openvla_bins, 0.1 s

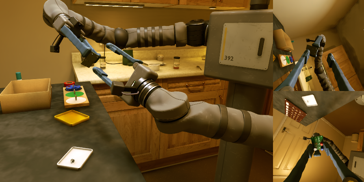R -141 -113 637, 60 66 -45, 43 21 88, 33. L -87 -88 590, -66 -54 53, 52 -83 -19, 62. Camera 345, 1 -95 -30

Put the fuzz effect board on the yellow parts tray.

121 136 138 136 111 146 53 130 130 126 128 128 128 127
